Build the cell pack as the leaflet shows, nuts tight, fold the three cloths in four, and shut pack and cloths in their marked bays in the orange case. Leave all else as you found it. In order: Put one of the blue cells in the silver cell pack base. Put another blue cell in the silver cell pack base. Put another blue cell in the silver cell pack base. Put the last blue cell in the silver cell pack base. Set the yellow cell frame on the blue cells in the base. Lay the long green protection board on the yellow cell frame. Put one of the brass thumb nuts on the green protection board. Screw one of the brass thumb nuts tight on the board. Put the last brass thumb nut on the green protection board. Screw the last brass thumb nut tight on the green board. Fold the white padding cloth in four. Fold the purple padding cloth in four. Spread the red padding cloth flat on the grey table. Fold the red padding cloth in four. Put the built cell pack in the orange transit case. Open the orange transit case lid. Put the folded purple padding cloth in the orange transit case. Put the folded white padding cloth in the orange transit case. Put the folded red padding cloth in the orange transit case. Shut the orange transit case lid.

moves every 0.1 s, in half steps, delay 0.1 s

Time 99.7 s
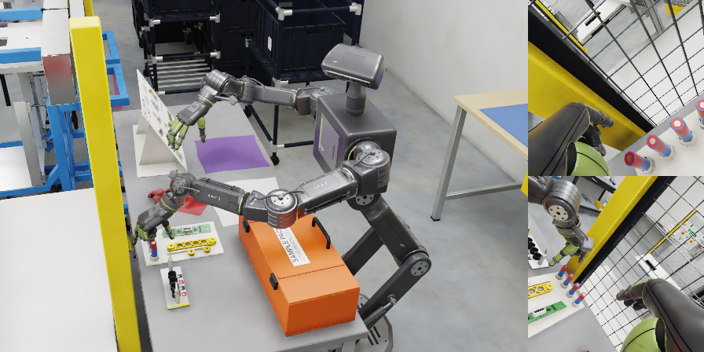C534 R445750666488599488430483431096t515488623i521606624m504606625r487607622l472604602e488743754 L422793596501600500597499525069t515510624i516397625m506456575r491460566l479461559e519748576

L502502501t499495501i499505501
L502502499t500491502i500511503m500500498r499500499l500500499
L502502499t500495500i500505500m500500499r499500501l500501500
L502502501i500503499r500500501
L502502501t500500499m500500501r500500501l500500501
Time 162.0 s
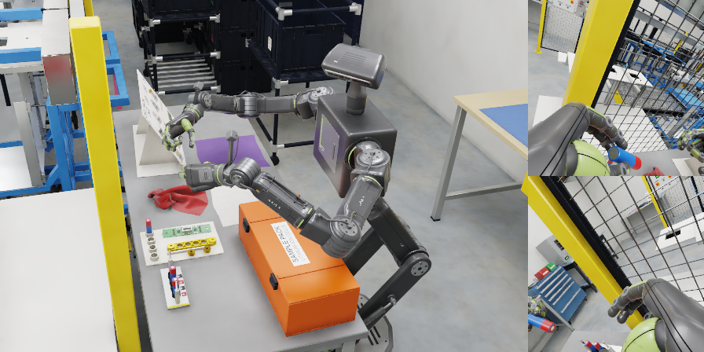C534 R441743648531536412406498466040t515519624i524574625m506574625r490540566l479540559e492759755 L456733600477553581596500527011t515466624i524440625m506440625r490458558l478459552e556743541

R486520496529496512500 L493518464473502494500
R488520495529496512500 L495518464472502492500
R488520495528496510500 L493520464472500492500
R488520495528496510500 L494520466473500494500
R488522495528496510500 L494522466473502494500
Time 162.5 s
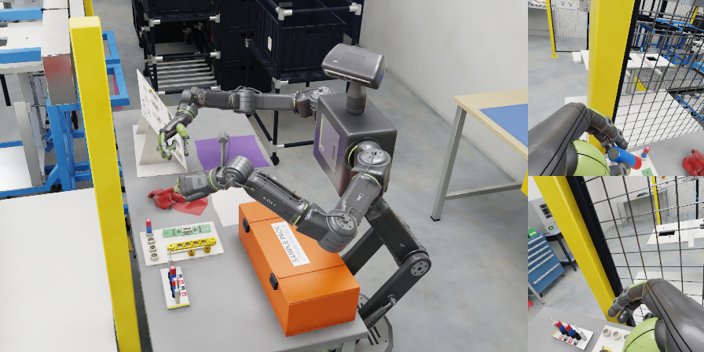C534 R437750647530561427408498461040t515519624i524574625m506574625r490540566l479540559e488752750 L454740589482574565597500526011t515466624i524440625m506440625r490458558l478459552e553739542

R488522493528496510500 L493526469472502492500
R484524488529496512500 L489534472474500491500
R480528481527496515500 L487540472473500494500
R478532475526494515500 L486544475473500494500
R477534472526494515500 L486546475473500494500e485494507
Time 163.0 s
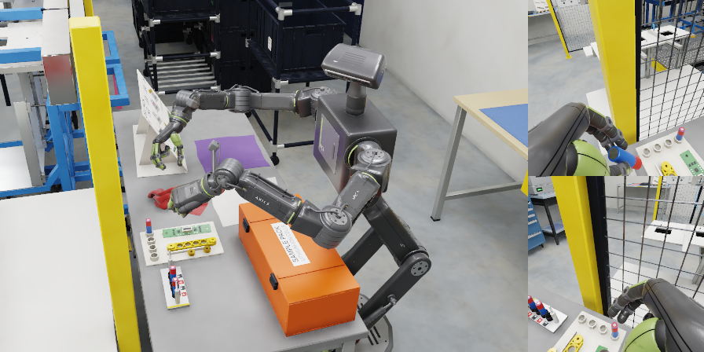C534 R431759644525581447410499456040t515519624i524574625m506574625r490540566l479540559e484746741 L451750579489589545597500525011t515466624i524440625m506440625r490458558l478459552e550737544

R476536470526494515500 L487548477473500494500
R476536470526494515500 L489546476473500494500
R476534470526494515500 L489546476473500494500
R474536470526494515500 L486548475473500494500
R474538468524494516500 L485548477473500494500
